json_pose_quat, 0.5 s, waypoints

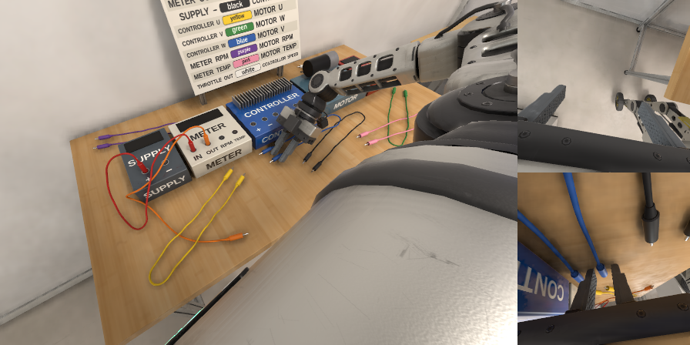R 344 -359 17, 4 64 -77, -100 6 0, 24. L 294 429 216, 20 -3 -98, -15 -99 0, 110. Base. Head -43 54. Camera 94 -49 479, 43 -39 -81, -68 -73 0
{"right": {"position": [0.344, -0.359, 0.017], "rotation": [0.250, -0.645, 0.683, 0.234], "gripper": 0.024}, "left": {"position": [0.294, 0.429, 0.216], "rotation": [0.009, 0.992, -0.073, 0.099], "gripper": 0.110}, "base": [0.000, 0.000, 0.000], "head": [-0.745, 0.949]}

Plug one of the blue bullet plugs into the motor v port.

{"right": {"position": [0.343, -0.360, 0.015], "gripper": 0.000}, "left": {"rotation": [0.007, 0.992, -0.070, 0.101]}, "head": [-0.735, 0.945]}
